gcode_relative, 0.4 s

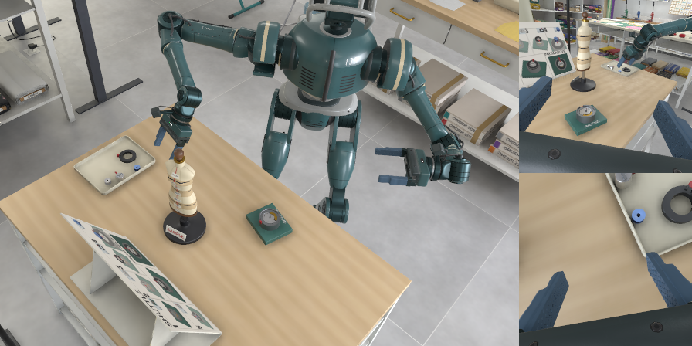R 362 -489 101, 34 -35 -87, -73 -69 -1, 85. L 466 164 285, 3 -100 -7, -99 -2 -13, 110. Base. Camera 1412 -119 1242, -66 -4 -75, -13 99 7

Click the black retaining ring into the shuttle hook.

T1 G91 G1 X-31.7 Y-88.8 Z-19.7 A-0.3 B0.3 C-2.3 S85.2
